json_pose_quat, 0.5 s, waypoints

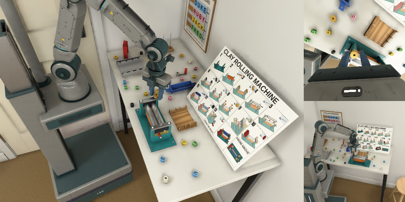R 361 -318 116, 0 0 -100, 44 -90 0, 33. Camera 25 -932 796, 32 62 -72, 89 -46 0
{"arm": {"position": [0.361, -0.318, 0.116], "rotation": [0.000, 0.974, 0.229, 0.000], "gripper": 0.033}}

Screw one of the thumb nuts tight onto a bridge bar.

{"arm": {"position": [0.360, -0.318, 0.117], "rotation": [0.000, 0.901, 0.434, 0.000], "gripper": 0.000}}
